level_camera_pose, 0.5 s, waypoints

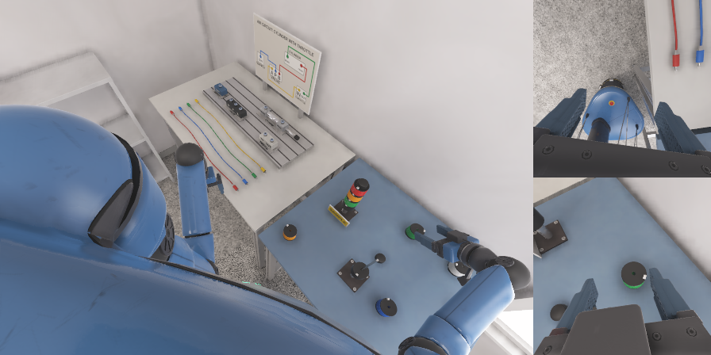R 544 755 267, -16 71 69, 96 -4 27, 74. L -213 735 409, 0 100 3, 95 -1 31, 94. Base. Camera 866, 0 84 54, 100 0 0
R636689317484571569596496527074 L447684352500600503595499531094 B500500500

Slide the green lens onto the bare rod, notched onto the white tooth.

R641698320476573564594500535074
